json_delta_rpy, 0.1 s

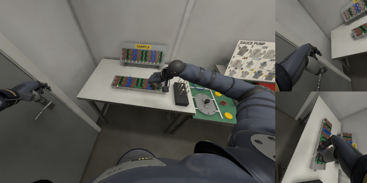R 490 -210 198, 11 -28 -95, 60 79 -16, 5, tips 15 34 124, 24 54 126, 7 54 126, -10 41 60, -21 41 55. L 479 375 287, 26 0 -97, -97 0 -26, 29, tips 15 -17 125, 15 -77 125, 6 -44 74, -10 -40 66, -22 -39 60. Base. Head -11 52. Camera 124 -15 665, 60 -12 -79, -19 -98 0

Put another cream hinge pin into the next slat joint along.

{"right": {"position": {"x": 2.6, "y": 27.4, "z": -6.9}, "rotation": {"roll": -3.8, "pitch": -3.1, "yaw": 2.9}, "grip": 0.00}}
